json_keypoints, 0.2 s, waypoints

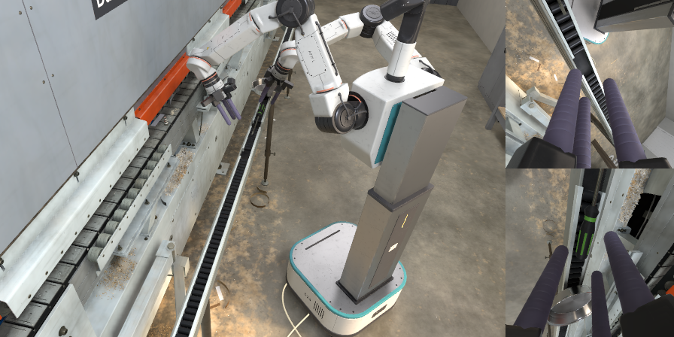R 540 189 995, 27 26 -93, -29 94 18, 55. L 392 450 1052, -43 -32 -84, -69 -48 54, 34. Camera -663 1108 1837, 62 -45 -64, -56 -83 4
{"right": {"points": [507.9, 157.5, 1106.8, 550.5, 153.8, 988.5, 529.0, 224.3, 1002.4]}, "left": {"points": [444.6, 488.6, 1153.1, 373.7, 437.0, 1066.8, 411.2, 463.0, 1037.5]}}

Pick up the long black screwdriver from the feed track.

{"right": {"points": [515.1, 166.1, 1080.3, 557.4, 163.9, 962.4, 536.5, 232.0, 975.9]}, "left": {"points": [445.2, 489.0, 1152.7, 374.2, 437.3, 1066.5, 411.8, 463.2, 1037.1]}}
